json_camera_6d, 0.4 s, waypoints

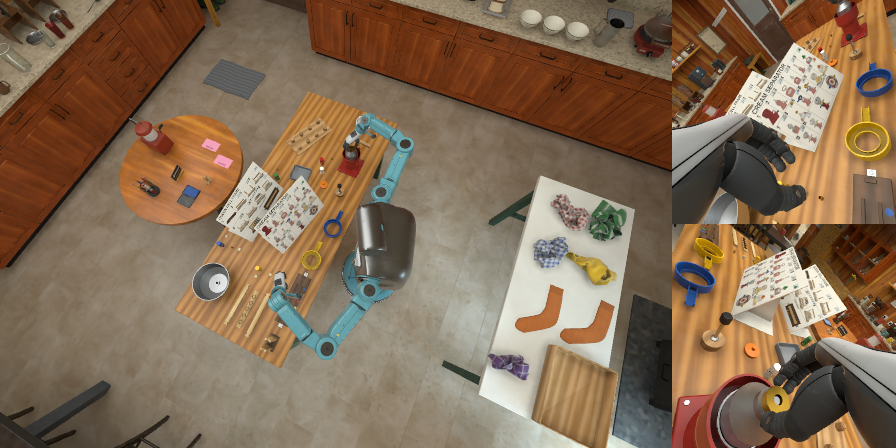R 98 -481 1763, 3 31 95, -92 37 -9, 33, tips 15 23 124, 24 71 125, 7 71 125. L -260 293 1414, 4 31 95, 34 89 -30, 28, tips 15 -26 124, 24 -68 125, 6 -68 125. Base. Camera 1762, -3 -31 -95
{"right": {"position": [0.098, -0.481, 1.763], "rotation": [0.382, 0.875, -0.298, -0.924, 0.372, -0.093], "gripper": 0.033, "thumb": [0.015, 0.023, 0.124], "index": [0.024, 0.071, 0.125], "middle": [0.007, 0.071, 0.125]}, "left": {"position": [-0.260, 0.293, 1.414], "rotation": [0.941, -0.331, 0.070, 0.336, 0.892, -0.303], "gripper": 0.028, "thumb": [0.015, -0.026, 0.124], "index": [0.024, -0.068, 0.125], "middle": [0.006, -0.068, 0.125]}, "base": [0.000, 0.000, 0.000]}

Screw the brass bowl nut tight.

{"right": {"position": [0.098, -0.481, 1.764], "rotation": [0.523, 0.804, -0.282, -0.851, 0.508, -0.133], "gripper": 0.026, "thumb": [0.016, 0.028, 0.124], "index": [0.024, 0.066, 0.125], "middle": [0.007, 0.068, 0.125]}, "left": {"position": [-0.260, 0.293, 1.414], "rotation": [0.941, -0.331, 0.071, 0.336, 0.891, -0.304], "gripper": 0.028, "thumb": [0.015, -0.026, 0.124], "index": [0.024, -0.068, 0.125], "middle": [0.006, -0.068, 0.125]}, "base": [0.000, 0.000, 0.000]}
